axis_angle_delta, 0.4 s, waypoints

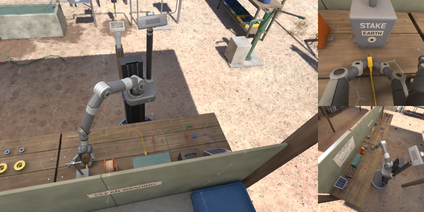R 527 -549 23, 68 -17 -72, -22 -97 2, 14, tips 0 -22 176, 30 125 157, 0 16 178, -30 125 157. Camera 1230 -258 1554, -57 24 -79, 32 94 6

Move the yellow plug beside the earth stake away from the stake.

position: 0.0 -0.1 -0.2; rotation: -0.61 0.79 -0.07 0.4; gripper: 0.0; thumb: 0.0 2.5 -1.1; index: 0.0 -0.7 0.6; middle: 0.0 -3.6 -2.0; ring: 0.0 -0.6 0.5
